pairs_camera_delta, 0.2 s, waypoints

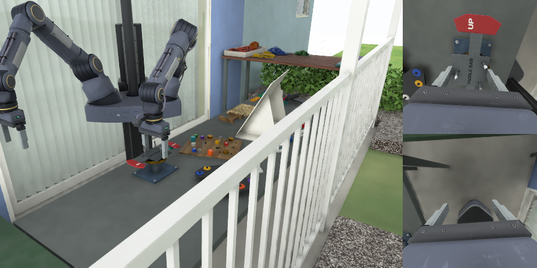R -671 29 1127, 0 92 39, -85 -20 49, 103. L -170 65 1152, 0 92 39, -82 -22 52, 81. Base. Camera 597, 0 -92 -39

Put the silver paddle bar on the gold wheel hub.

R: position x=+0 y=+0 z=+0 | L: position x=-1 y=+5 z=+2 grip=-10 | base forward=+0 left=+0 turn_left=+0.0
